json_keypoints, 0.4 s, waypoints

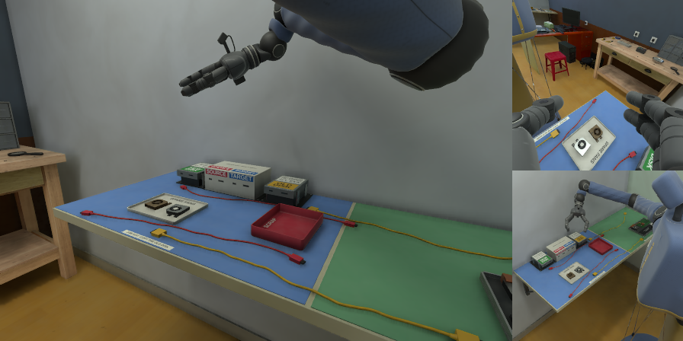R 659 -300 363, -16 88 -45, 97 23 11, 96, tips 0 -65 177, 15 53 178, -15 53 178. Base. Camera -88 -477 332, 97 -2 -26, -1 -100 2
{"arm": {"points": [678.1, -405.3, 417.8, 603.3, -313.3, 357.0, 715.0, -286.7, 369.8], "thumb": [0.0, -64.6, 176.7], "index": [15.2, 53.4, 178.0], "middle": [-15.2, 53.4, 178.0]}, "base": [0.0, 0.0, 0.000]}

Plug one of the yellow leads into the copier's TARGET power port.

{"arm": {"points": [689.3, -413.1, 417.3, 622.0, -326.7, 353.3, 698.9, -299.2, 362.2], "thumb": [0.0, -49.7, 176.7], "index": [15.2, 33.1, 160.1], "middle": [-15.2, 33.1, 160.1]}}
